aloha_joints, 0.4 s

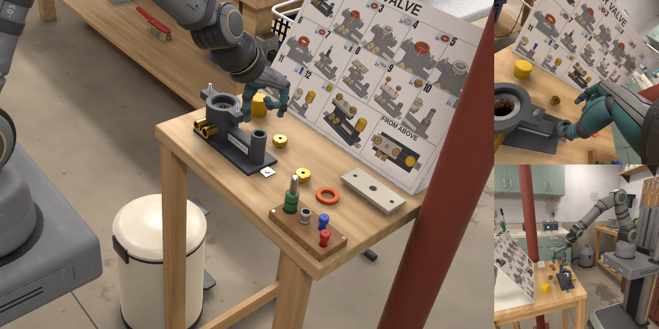R joints -7 21 -8 112 -28 12 47, 543 -9 100, 2 7 -100, 95 -33 0, 33, tips 12 8 104, 13 70 106, 5 37 62. Torso joints 524. Base. Camera -52 -610 644, 54 57 -62, 77 -64 7
[-0.118, 0.375, -0.134, 1.962, -0.497, 0.201, 0.825, 0.41, 0.012, 0.008, 0.104, 0.013, 0.070, 0.106, 0.005, 0.037, 0.062, 0.524, 0.000, 0.000, 0.000]

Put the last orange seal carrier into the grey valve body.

[0.100, 0.531, -0.125, 1.822, -0.454, 0.178, 0.711, 0.41, 0.013, 0.008, 0.104, 0.013, 0.070, 0.106, 0.005, 0.037, 0.062, 0.524, 0.000, 0.000, 0.000]
